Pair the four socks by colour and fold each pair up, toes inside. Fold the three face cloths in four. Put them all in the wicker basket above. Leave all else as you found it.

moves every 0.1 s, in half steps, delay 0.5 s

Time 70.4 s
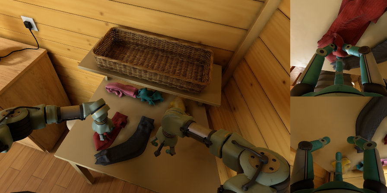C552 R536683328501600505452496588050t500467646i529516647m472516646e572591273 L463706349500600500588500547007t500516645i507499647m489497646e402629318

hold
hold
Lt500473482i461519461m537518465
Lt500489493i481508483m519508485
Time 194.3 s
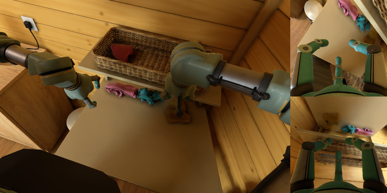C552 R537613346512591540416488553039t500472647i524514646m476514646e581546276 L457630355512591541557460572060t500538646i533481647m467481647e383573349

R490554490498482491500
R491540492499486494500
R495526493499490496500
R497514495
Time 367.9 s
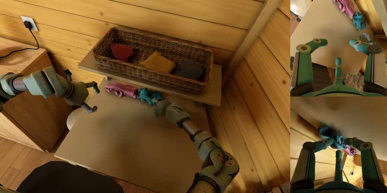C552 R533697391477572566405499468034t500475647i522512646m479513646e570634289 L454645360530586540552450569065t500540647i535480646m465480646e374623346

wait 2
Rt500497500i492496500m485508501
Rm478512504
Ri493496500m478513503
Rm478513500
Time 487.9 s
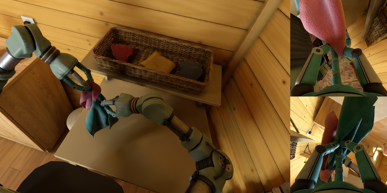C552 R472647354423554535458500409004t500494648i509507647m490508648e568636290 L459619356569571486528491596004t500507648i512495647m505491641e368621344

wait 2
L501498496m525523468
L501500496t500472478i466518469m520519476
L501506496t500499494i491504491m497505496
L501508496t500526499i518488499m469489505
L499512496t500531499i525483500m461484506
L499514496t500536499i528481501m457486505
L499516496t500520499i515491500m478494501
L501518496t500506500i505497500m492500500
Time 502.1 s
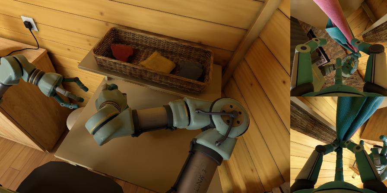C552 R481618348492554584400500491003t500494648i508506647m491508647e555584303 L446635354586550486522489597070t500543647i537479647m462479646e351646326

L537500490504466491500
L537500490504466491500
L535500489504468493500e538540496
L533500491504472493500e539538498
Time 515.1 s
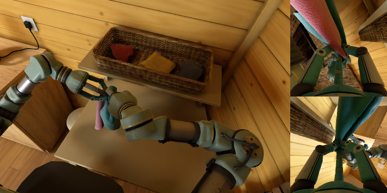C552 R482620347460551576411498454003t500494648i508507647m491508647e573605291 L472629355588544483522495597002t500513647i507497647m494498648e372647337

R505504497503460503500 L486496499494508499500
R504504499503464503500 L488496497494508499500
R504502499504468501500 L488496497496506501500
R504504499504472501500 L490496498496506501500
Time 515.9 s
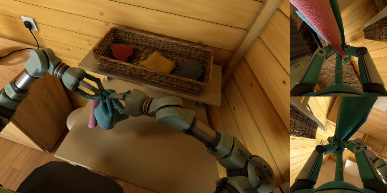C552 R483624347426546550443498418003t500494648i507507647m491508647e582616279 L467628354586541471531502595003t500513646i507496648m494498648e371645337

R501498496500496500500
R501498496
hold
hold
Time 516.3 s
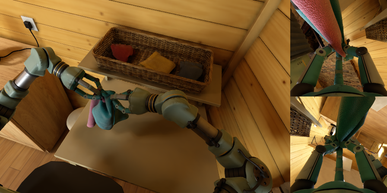C552 R484625347420545540456500410003t500494648i507507647m491509647e582619279 L466628354585541467534504594003t500513646i507496648m493498648e370644338

hold
hold
hold
hold
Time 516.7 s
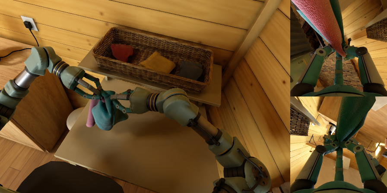C552 R484625347418544537458500409003t500494648i507507647m491509647e581620280 L466628354585541466535505593003t500513646i507496648m493498648e370643338

hold
hold
L494498501
L487500503
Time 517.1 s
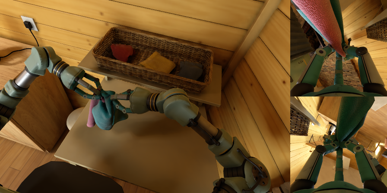C552 R484624347418544537459500409003t500494648i507507647m491509647e581620280 L466628354584541466535505593003t500513646i507496648m493498648e370643338

L478502508
L471502510m543523453
L465504513500498500500
L465504513
Rm529474464 L469504510t500467476
Rm528475466 L476502509
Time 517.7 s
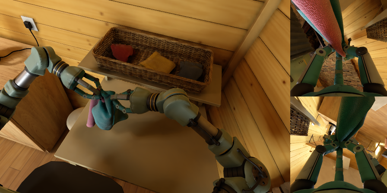C552 R484624347418544537459500409003t500494648i507507647m491509647e581620280 L465628354584541466536505593003t500513646i507496648m493498648e370643338

hold
L489498504
Rt500537470
hold
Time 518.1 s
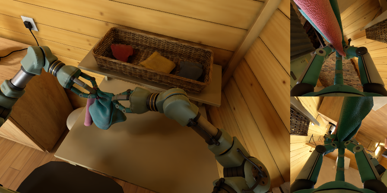C552 R483624347418544537459500409000t500494648i507506646m500509643e581620280 L461629356585541466535505593002t500513646i507496648m493498648e367643336

hold
L489498502
L485500505
L477502509
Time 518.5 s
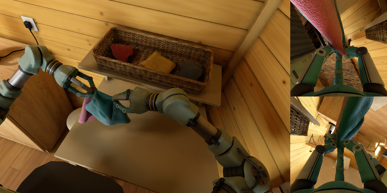C552 R483625347418544537459500409000t500493648i508503646m501506642e581620280 L458630357585541466535505593003t500513646i507496648m493498648e366643336

L473502511
Rm528478468 L471502512
L473500511
Lm544524451
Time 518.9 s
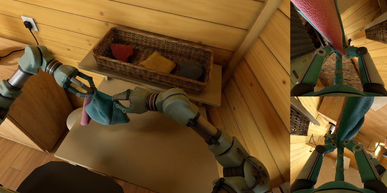C552 R483625347418544537459500409000t500493648i508503646m501506642e581620280 L458630357585541466535505593003t500513646i507496648m493498648e365643336

R507496495
hold
hold
L487500505
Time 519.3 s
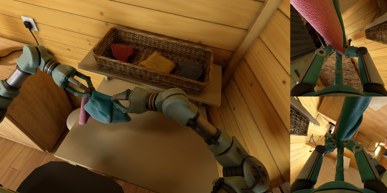C552 R483625347418544537459500409000t500493648i508503646m501506642e581620280 L455630358585541466536505593003t500513646i505496647m492497649e364643335

L480500508
L473502511
L468502514
L468504514i461523456
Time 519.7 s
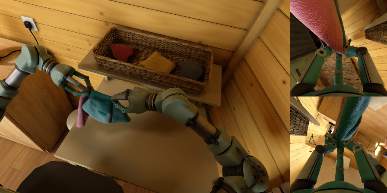C552 R482625347418544537459500409000t500493648i508503646m501505642e581620280 L454631359585541466536505593003t500513646i505497647m492496650e363642335

Rt500538469 L471502512
L475500511
L477500509
hold
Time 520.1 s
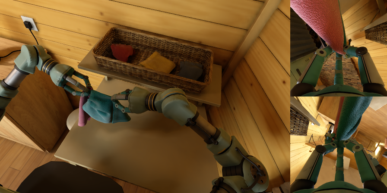C552 R482625347418544537459500409000t500493649i508503646m501505642e581620281 L453631359585541466536505593003t500513646i504497647m492496650e362642334

hold
hold
L477500509
L473500513i462523457
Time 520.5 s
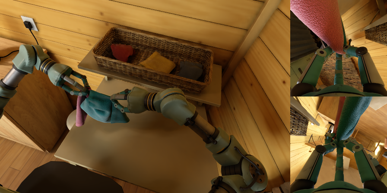C552 R481625347418544537459500409000t500492649i508502646m500504642e580620281 L451631360584541465536505593003t500513646i504497647m491496650e361642334

L466502515
L461504518
Rt500540468 L461504518
Rt500536471i461484462 L466498513
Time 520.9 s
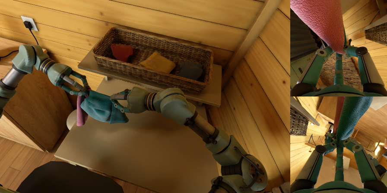C552 R481625347418544537459500409000t500492649i508502646m500504642e580620281 L450632360584541465536505593002t500513646i503497646m491497650e361642334

Rt500534472m524478471
Ri460485462 L496498499
Rt500532473m523478471
hold
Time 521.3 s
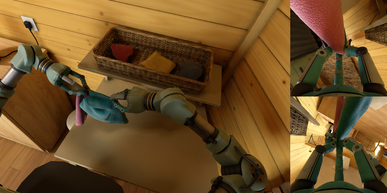C552 R482625347418544537459500409000t500495648i509498645m503505641e580620281 L448632361584541466536505593002t500513646i503497646m491497650e360642333

hold
Rt500529476i463487467m520480475
Rt500524481i469490475m515483482
Rt500518487i475494483m508486490
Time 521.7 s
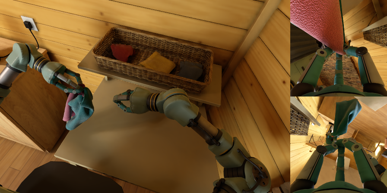C552 R484624346418544537459500409000t500497647i510497645m505506640e581620280 L444632363585541466535505594002t500513646i503497646m491497650e358641332

Rt500512491i482499490m501491495
Rt500506496i491503496m494495501
Rt500502498i496506500m489498504
Ri497506500m489498504
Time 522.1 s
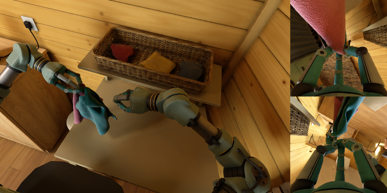C552 R484624347418544537459500409000t500497646i510497645m505506640e581620280 L444633363585541466535505594002t500513646i503497646m491497650e358641332

Rt500503498
hold
hold
Rt500499500i500502501m495500502
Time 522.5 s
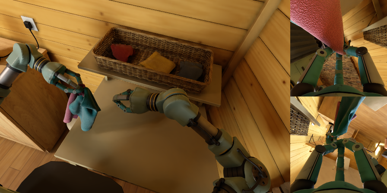C552 R484624347418544537459500409000t500495647i510498645m503506640e581620280 L444633363585541466535505594002t500513646i503497646m491497650e358641332

hold
Ri500501501m496500502
Rt500501500i499499500m499500501
Ri498499500
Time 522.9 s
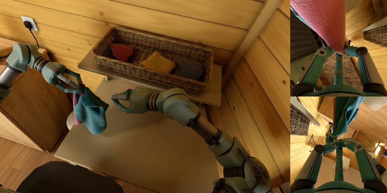C552 R484624347418544537459500409000t500494646i509504646m494506644e581620280 L444633363585541466535505594002t500513646i503497646m491497650e358641332

Rt500502500i497498500m501499501
Rt500507495i490494493m508495494
Rt500520486i475485479m524486481
Rt500521485i475485478m524486480
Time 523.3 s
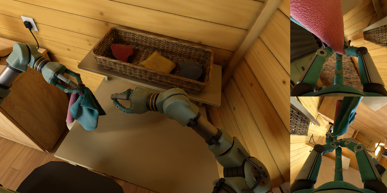C552 R484624347418544537459500409004t500493646i510506647m490506645e581620280 L444633363585541466535505594002t500513646i503497646m491497650e358641332

Rt500514492i484490488m515491490
Rt500507496i493494494m506496496
Rt500499500i501499500m498501501
Ri501499500
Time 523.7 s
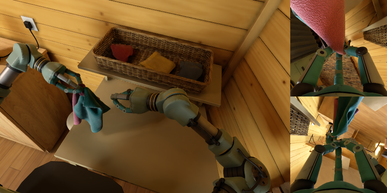C552 R484624347418544537459500409000t500495646i507505646m491505645e581620280 L444633363585541466535505594002t500513646i503497646m491497650e358641332

hold
Ri499499499
Rt500502499
hold
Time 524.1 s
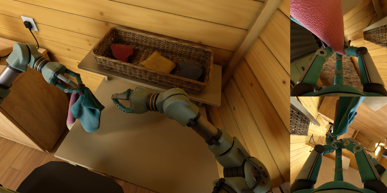C552 R484624347418544537459500409000t500496645i506505645m493504644e581620280 L444633363585541466535505594002t500513646i503497646m491497650e358641332

hold
Rm501499500
hold
Ri498498499
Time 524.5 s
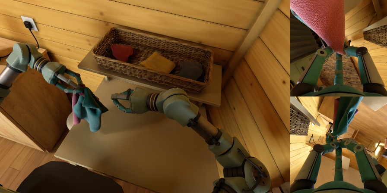C552 R484624347418544537459500409001t500494646i507505645m491505644e581620280 L444633363585541466535505594002t500513646i503497646m491497650e358641332

Rt500502499
hold
hold
Rt500503499m501499499
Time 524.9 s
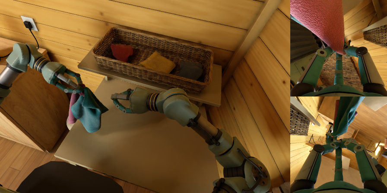C552 R484624347418544537459500409001t500494645i507506645m491505645e581620280 L444633363585541466535505594002t500513646i503497646m491497650e358641332

hold
Rm502498499
hold
hold
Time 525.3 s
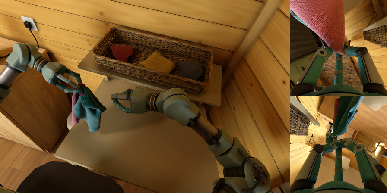C552 R484624347418544537459500409001t500494645i507505645m491505645e581620280 L444633363585541466535505594002t500513646i503497646m491497650e358641332

hold
hold
hold
Rt500502499
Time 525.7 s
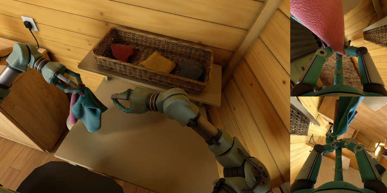C552 R484624347418544537459500409000t500494646i507505645m491505645e581620280 L444633363585541466535505594002t500513646i503497646m491497650e358641332

Rt500494501i505502501m495502501
Rt500478502i518509502m484509502
Rt500470501i525513502m477513502
Rt500475500i521512501m480512501
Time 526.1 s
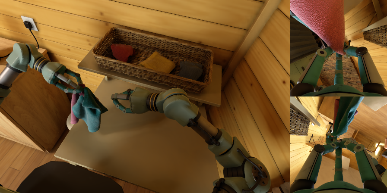C552 R484624347418544537459500409000t500494646i507505645m492505645e581620280 L444633363585541466535505594002t500513646i503497646m491497650e358641332

Rm488507500
Ri505503499
hold
hold
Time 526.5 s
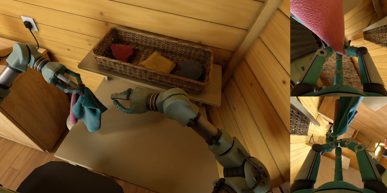C552 R484624347418544537459500409013t500486647i513508646m487507646e581620280 L444633363585541466535505594002t500513646i503497646m491497650e358641332

Rt500501500
hold
hold
hold
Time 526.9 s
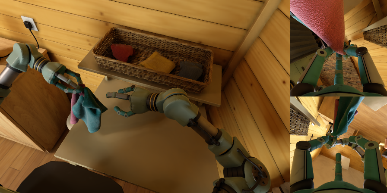C552 R484624347418544537459500409060t500462647i533519647m468518647e581620280 L444633363585541466535505594002t500513646i503497646m491497650e358641332

hold
hold
hold
hold
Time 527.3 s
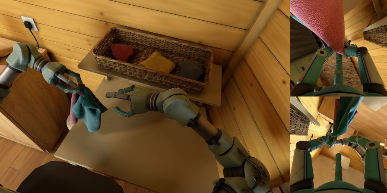C552 R484624347418544537459500409060t500462647i533519647m467519647e581620280 L444633363585541466535505594002t500513646i503497646m491497650e358641332

hold
hold
hold
hold
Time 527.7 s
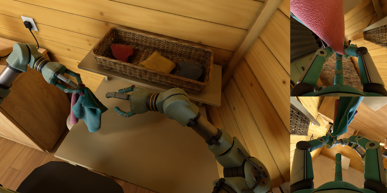C552 R484624347418544537459500409060t500462647i533519647m467519647e581620280 L444633363585541466535505594002t500513646i503497646m491497650e358641332

hold
hold
hold
hold
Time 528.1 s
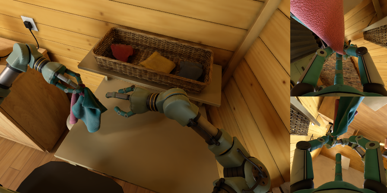C552 R484624347418544537459500409060t500462647i533519647m467519647e581620280 L444633363585541466535505594002t500513646i503497646m491497650e358641332

hold
hold
hold
hold
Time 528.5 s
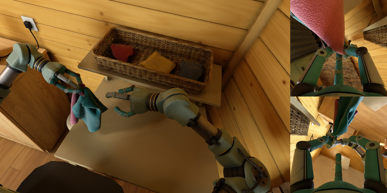C552 R484624347418544537459500409060t500462647i533519647m467519647e581620280 L444633363585541466535505594002t500513646i503497646m491497650e358641332

hold
hold
hold
hold
hold
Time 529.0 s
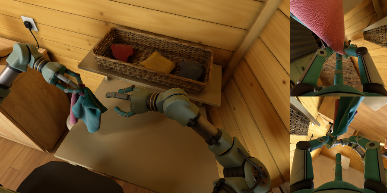C552 R484624347418544537459500409060t500462647i533519647m467519647e581620280 L444633363585541466535505594002t500513646i503497646m491497650e358641332

R501500496t500497500i502501500m498502500 L503496495
R503500495t500488500i510505500m490506500 L510494494
R506504493t500480500i516509500m483510500 L517490489
R508504491i514508500 L526488485
R512508492502500502500 L534486483
R514508491 L542484478
R517512489 L548480478
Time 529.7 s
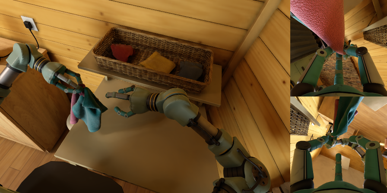C552 R484625347418544537459500409063t500461647i534520647m466520647e581620280 L444633363585541466535505594002t500513646i503497646m491497650e358641332

R517512487 L553478475
R515512487500500502500 L555478473
R515512487 L555478471
R517514487502500502500 L555478473
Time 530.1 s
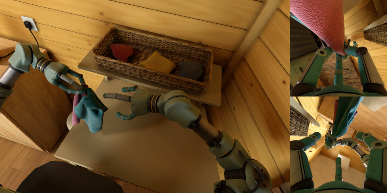C552 R485626346418544537459500409098t500442647i549528647m451528647e582621278 L448631361585541466535505594002t500513646i503497646m491497650e359641333

R517514487 L555478473
R515514487502500502500 L551478474
R515510487 L548480476
R513508488 L541482480
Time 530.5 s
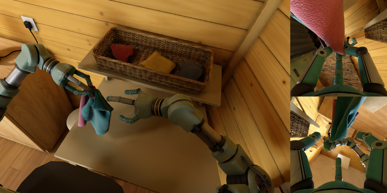C552 R488628344418543537459500409099t500442647i550529647m450529647e584623275 L457628358585541466535505594002t500513646i503497646m491497650e364642336

R510508490 L535484481
R506506493 L525488487
R503504495 L517490489
L510494494
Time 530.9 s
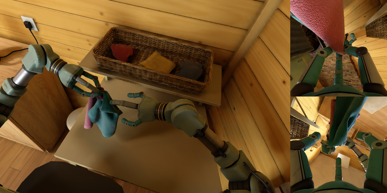C552 R490631342417542538458500409099t500442647i550529647m450529647e585625271 L466625354585541466535505594002t500513646i503497646m491497650e370642338

hold
hold
hold
hold
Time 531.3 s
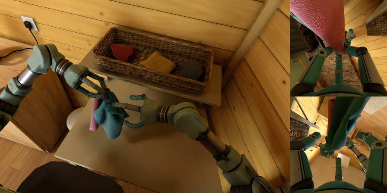C552 R492632341417542538458500409099t500442647i550529647m450529647e586626269 L472623351585541466535505594002t500513646i503497646m491497650e374641340

hold
L497498497
R498498500
hold
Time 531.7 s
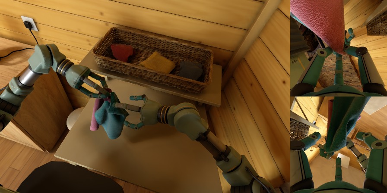C552 R492633341417542538459500409099t500442647i550529647m450529647e586627268 L473623351585541466535505594002t500513646i503497646m491497650e375641341

hold
L498496498
R498496498
hold
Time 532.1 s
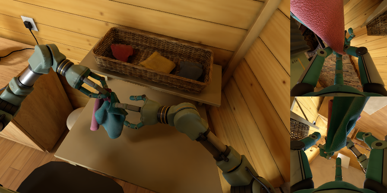C552 R492633341417542538458500409099t500442647i550529647m450529647e586627268 L472623351585541466535505594002t500513646i503497646m491497650e375641341

hold
hold
hold
R498498498
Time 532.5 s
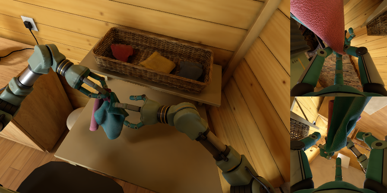C552 R492633341417542538459500409099t500442647i550529647m450529647e586627269 L472623351585541466535505594002t500513646i503497646m491497650e375641341

hold
hold
hold
hold
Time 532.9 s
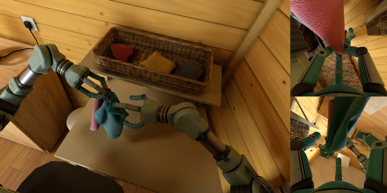C552 R492633341417542538459500409099t500442647i550529647m450529647e586627269 L472623351585541466535505594002t500513646i503497646m491497650e375641341

hold
hold
hold
hold
